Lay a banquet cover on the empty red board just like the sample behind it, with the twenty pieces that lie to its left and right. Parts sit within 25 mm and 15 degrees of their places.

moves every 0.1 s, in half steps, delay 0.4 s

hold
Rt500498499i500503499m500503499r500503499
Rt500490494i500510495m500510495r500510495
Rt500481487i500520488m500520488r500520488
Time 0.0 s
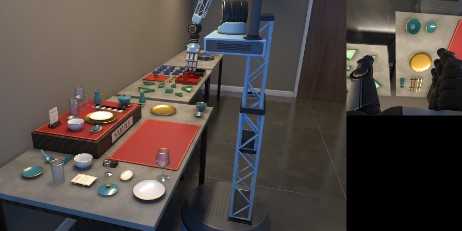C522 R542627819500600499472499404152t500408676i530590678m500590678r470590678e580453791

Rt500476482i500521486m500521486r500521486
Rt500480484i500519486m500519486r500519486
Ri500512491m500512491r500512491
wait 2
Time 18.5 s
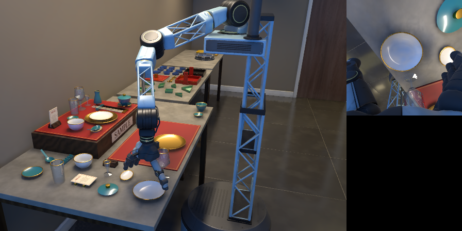C522 R474689538499600501431498572152t500384659i530613663m500614663r470614663e475561637

R500502500t500502502i500497502m500498501r500498501e501474479
R502512501t500506505i500494505m500494504r500494504e504486483
R504524499t500509507i500490507m500491506r500491506e509500486
R508538498t500511509i500489508m500489508r500489508e515518484
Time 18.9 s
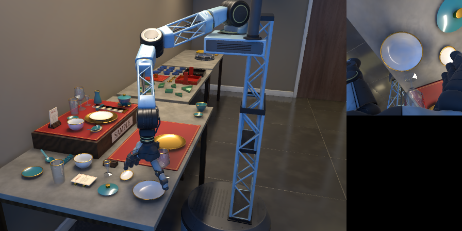C522 R474689538499600501431498572152t500384659i530613663m500614663r470614663e474559636

R508546498t500512508i500488508m500489507r500489508
R506546501t500512508i500488508m500489507r500489508
R502538501t500512507i500490506m500489507r500489507e513514487
R500528500498500500500i500495503m500496503r500495503e510502481
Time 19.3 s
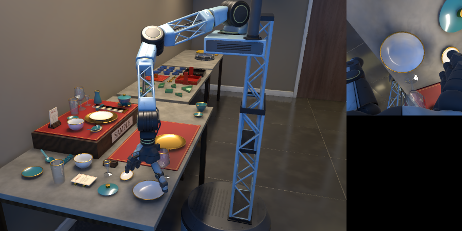C522 R475693538499600501431499572152t500391665i530604669m500606668r470606668e476557631

R500520498t500503502i500497501m500497502r500495502e508496484
R500514500t500502501m500497501e507496486
R500510502t500499500m500499501e505494488
Rt500499499m500501500r500501499
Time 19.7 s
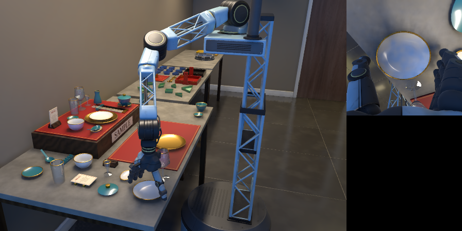C522 R476701538499600501431499572152t500403673i530593677m500595675r470595676e479561629

Rt500501501m500499501r500500501
hold
Rr500499501
R500500500
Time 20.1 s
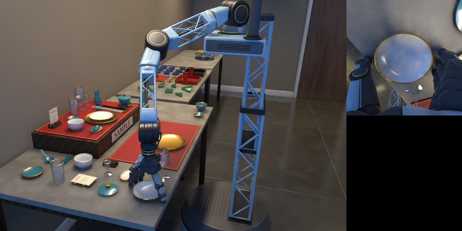C522 R475704538499600501431499572152t500404674i530591677m500594676r470592677e481560626

R500504500e504496491
R500506500e505494488
Rt500501500
hold
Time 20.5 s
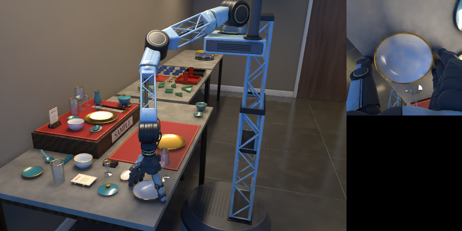C522 R475704538499600501431499572152t500406675i530591677m500592677r470591678e480560626

hold
R500504502
R500506502t500502501
hold
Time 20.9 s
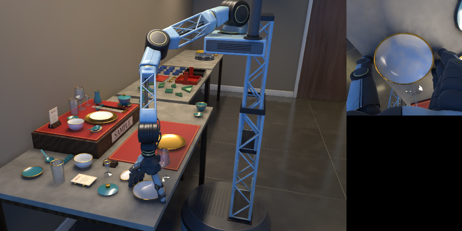C522 R475705538500600500431499572152t500405675i530591677m500592677r470592678e481559625

Rm500499500
hold
Rt500503501
R500504500t500504502i500496501m500498501r500498501
R500498500t500506501i500492501m500495501r500494500
R500494502t500510501i500490501m500491501r500491500
R500494502t500511501i500489500m500489500r500489500
Rt500511500i500490500m500490500r500490500
Rt500504501i500489500r500490500
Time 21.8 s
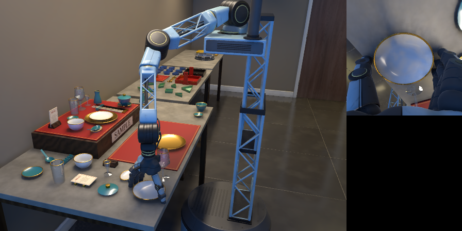C522 R475705538500600500431500572152t500405675i530590677m500592677r470591678e481560625

Rt500496500i500495500m500502500r500489500
Ri500501500r500495500
Rt500505501i500500501m500496501r500502500
Rt500513503i500497500m500492501r500502500
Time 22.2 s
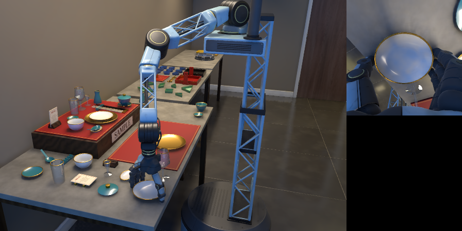C522 R475704538499600501431499572143t500416675i530575678m500582677r470577678e481559625

Rt500518504i500493501m500490502r500498501
Rt500514504r500495502
Rt500515503i500492501m500489502r500492501
hold
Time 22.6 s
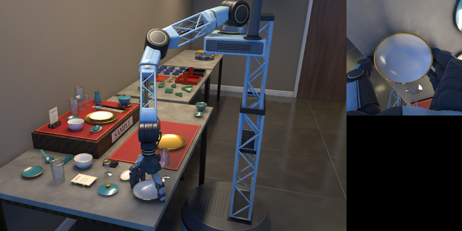C522 R475704538499600501431499572145t500413676i530574678m500581678r470574678e481559625

R500500500
Rt500511503i500494501m500492502r500495501
Rt500504501i500498500m500498500r500499500
Rt500500501i500501500m500501500r500501500
Ri500501500m500501500
Rt500500501i500501500m500501500r500501500
Rt500500501i500501500m500501500r500501500
Rt500498500i500504500m500503500r500504500
Rt500495499i500509500m500505501r500510500
Ri500512500r500510500
Rt500498500i500508500m500500501r500506500
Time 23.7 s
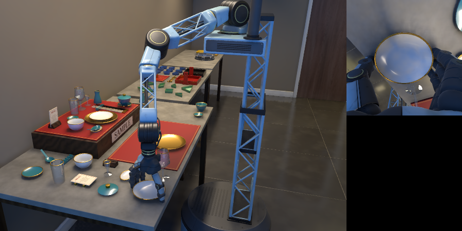C522 R475704538499600501431499572147t500413676i530574678m500583677r470576678e481559625

Rt500501500i500503500
Rt500503500
Rt500503500m500499500
R500502500
hold
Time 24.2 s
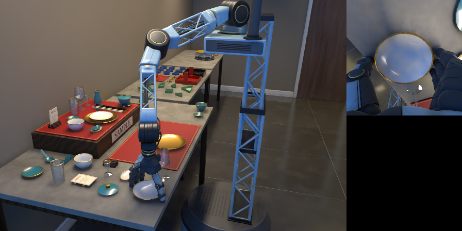C522 R475704538499600501431499572152t500409675i530586678m500587678r470586678e481559625

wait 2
Rt500504500i500496500m500496500r500496500
Rt500507500i500492500m500493500r500492500
Rt500510500i500490500m500490500r500490500
Rt500506501i500490500m500501500r500490500
R500500502t500498501i500490500r500490500
Rt500503503i500500501m500494502r500500501
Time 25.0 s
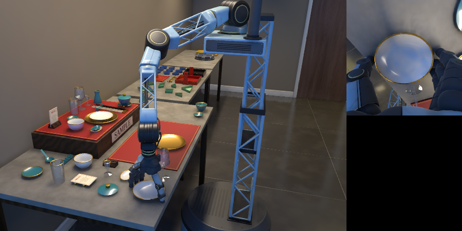C522 R475704538499600501431499572146t500414675i530583678m500583678r470583678e481559625

Rt500510503i500501501m500491502r500500501
Rt500517504i500500501m500490502r500499501
Rt500515503i500496501m500492501r500496501
Rt500514503i500494501m500489502r500494501
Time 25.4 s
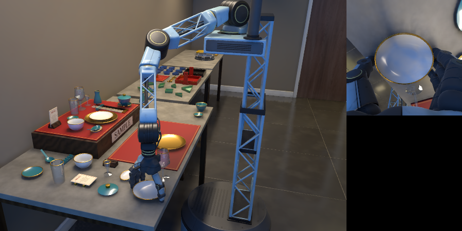C522 R475704538499600501431499572146t500414675i530572678m500583678r470573678e481559625

hold
Rr500493501
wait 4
R500480500
R500456500
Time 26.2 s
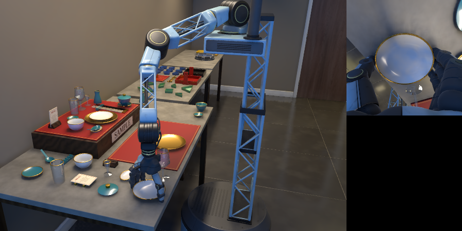C522 R475704538499600500431499572141t500417676i530574679m500581677r470575678e481559625

R498418500
R501388506
R500364510500502500500
R504358516
R506360527501502498500
R508374541501504498500
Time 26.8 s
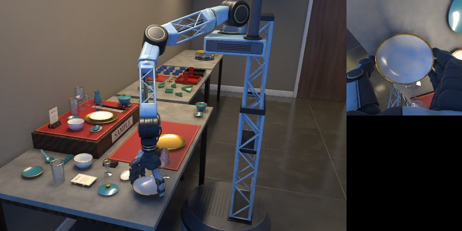C522 R475693538499600500431499572141t500417676i530573679m500581677r470575678e476547627

R511412563501506498500
R516454585502506500500t500512502m500488502r500494501
R522488610502508500500
R525504630501510498500
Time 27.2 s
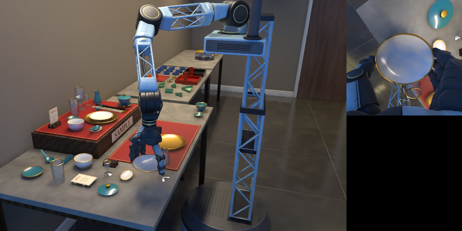C522 R476665542499600500432499573141t500417676i530573679m500581677r470575678e469524636

R527510641501512498500
R528512645501512498500
R527512641501512498500
R528512641502512500500
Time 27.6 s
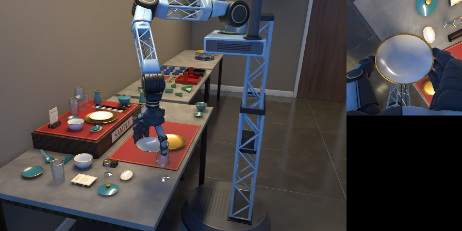C522 R480657561498600500436498577141t500417676i530573679m500580677r470574678e464513651

R527514641502512500500
R530516643501512498500e492494596
R527522641501512498500e492504607
R525528640500510500500e497518608
